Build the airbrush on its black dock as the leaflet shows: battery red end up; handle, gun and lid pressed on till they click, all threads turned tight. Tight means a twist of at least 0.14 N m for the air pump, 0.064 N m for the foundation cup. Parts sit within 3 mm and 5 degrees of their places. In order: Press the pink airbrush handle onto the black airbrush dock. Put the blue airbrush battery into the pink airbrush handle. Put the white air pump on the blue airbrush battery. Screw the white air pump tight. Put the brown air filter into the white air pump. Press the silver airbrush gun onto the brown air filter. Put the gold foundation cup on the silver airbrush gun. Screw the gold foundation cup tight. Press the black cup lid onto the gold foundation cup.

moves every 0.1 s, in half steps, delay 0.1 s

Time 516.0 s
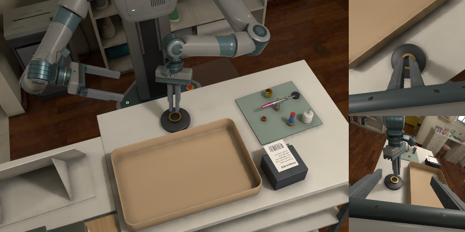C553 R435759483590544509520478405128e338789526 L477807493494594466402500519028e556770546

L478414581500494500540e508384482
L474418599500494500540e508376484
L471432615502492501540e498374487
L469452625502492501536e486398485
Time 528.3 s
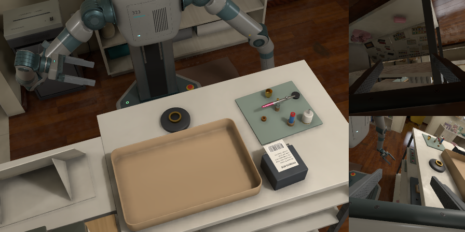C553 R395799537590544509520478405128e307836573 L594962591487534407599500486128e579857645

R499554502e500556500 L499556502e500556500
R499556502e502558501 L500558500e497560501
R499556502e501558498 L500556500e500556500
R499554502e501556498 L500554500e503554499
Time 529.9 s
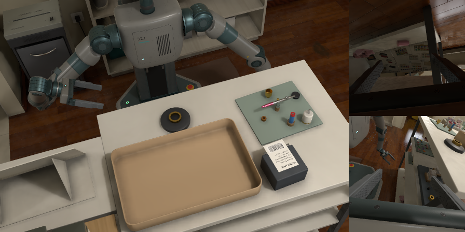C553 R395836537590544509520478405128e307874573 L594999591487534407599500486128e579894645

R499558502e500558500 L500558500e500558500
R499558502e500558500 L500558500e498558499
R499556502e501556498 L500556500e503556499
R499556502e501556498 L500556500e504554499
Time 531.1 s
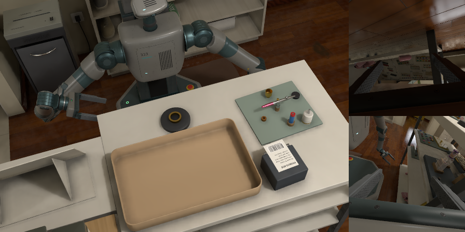C553 R395859537590544509520478405128e306897572 L594999591487534407599500486128e582917645

L500500500
hold
hold
L488494485504490501462
L473486467506480502500
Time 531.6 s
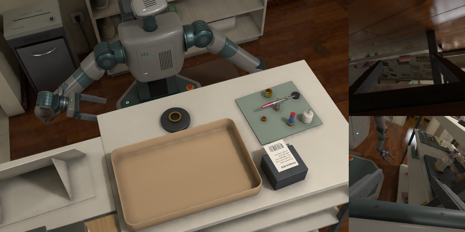C553 R395859537590544509520478405128e306898572 L594999591487534407599500486128e582917645

L458478450509470503500
L448472437513464505500
L438468430514460507500
L431466425514458507500e529462491
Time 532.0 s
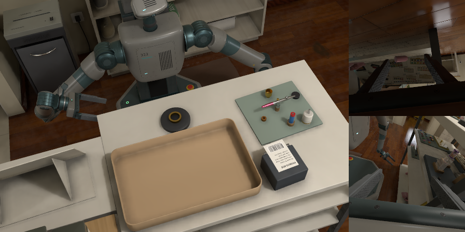C553 R395859537590544509520478405128e306898572 L587999583503539408600502504090e589909645

L429464424514456507500e515482482
L427466424516456508500
L431468423516454508500
L435472418516454508500
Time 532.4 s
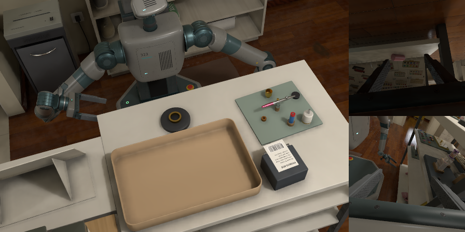C553 R395859537590544509520478405128e306898572 L576999570525547415595504530090e593905643

L445480413514454507500
L457488405514454507500
L471496399514454507500e455548417
L483506397516454508500e450546406
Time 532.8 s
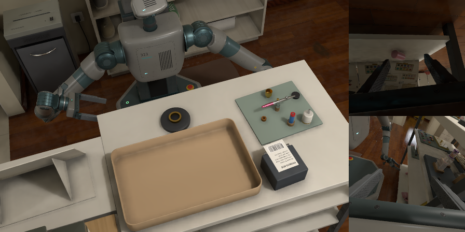C553 R395859537590544509520478405128e306898572 L568999556543555429584504554090e589910636

L494512394517454506500e444544400
L503516393515456505500e433548411
L507516401511464504500e434548435
L507514418507478505500e443542457
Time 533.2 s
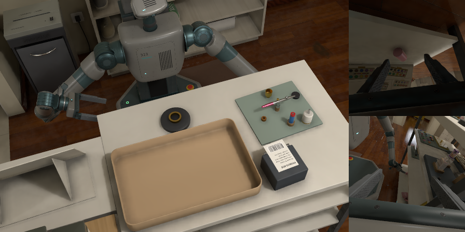C553 R395859537590544509520478405128e306898572 L567999538557562447567501574090e580918620

L505512443e462528476
L503506467
hold
hold
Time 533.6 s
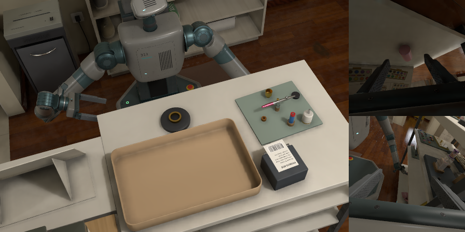C553 R395859537590544509520478405128e306898572 L568999529560564453562500578090e572923615

L500498500
hold
L503500499
L511510491500498500500
L523522483500494500500
L531532477500492500500e474516484
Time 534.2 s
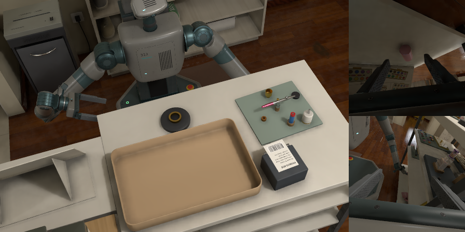C553 R395859537590544509520478405128e306898572 L568999528560564452562500578090e572923615

L534536474500492500500e469518485
L535538472500494500500e464522488
L538536471e461524491
L533534473500496500500e459526496
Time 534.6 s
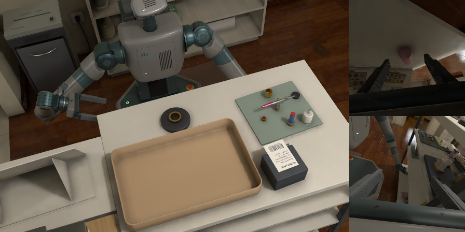C553 R395859537590544509520478405128e306898572 L574999524562564455559500581090e567926612

L529528478e464524500
L517520487
hold
hold
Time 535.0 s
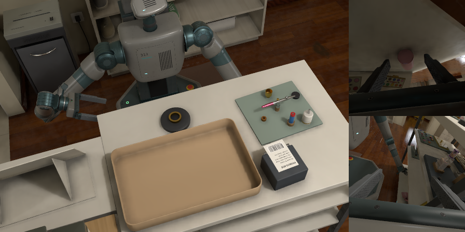C553 R395859537590544509520478405128e306898572 L579999520563564457557499582090e562930611

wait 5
L501500503
hold
hold
L502498501500500500460
L500498500500500500460
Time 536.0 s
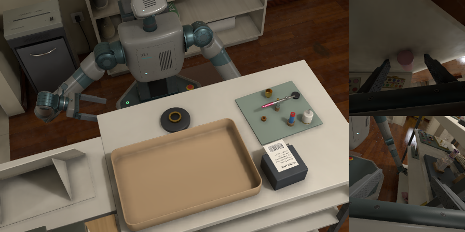C553 R395859537590544509520478405128e306898572 L579999520563564456557500582090e561930611

L500498500500500500460
L500498500500500500460
L500498500500500500490
L500500500500500500490
